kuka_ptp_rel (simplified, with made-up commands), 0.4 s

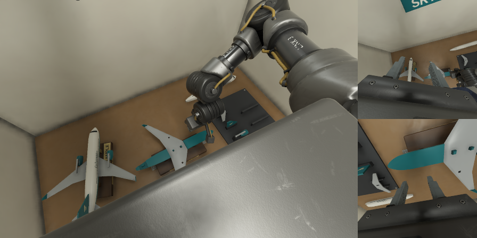R joints 81 31 -124 129 -66 -43 3, 372 -238 124, 23 -1 -97, -4 100 -2, 50. L joints 151 1 -106 100 -72 28 -18, 485 16 637, 50 5 -87, -37 -89 -26, 62. Torso joints 944. Base. Head -26 61. Camera 110 -30 764, 44 -21 -87, -44 -90 0

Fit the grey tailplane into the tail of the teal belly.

R: PTP_REL {A1 -1.39, A2 17.49, A3 2.38, A4 -10.95, A5 13.85, A6 9.88, A7 -32.86}
L: PTP_REL {A1 -0.09, A2 -0.06, A3 -0.13, A4 -0.24, A5 0.03, A6 0.01, A7 -0.21}
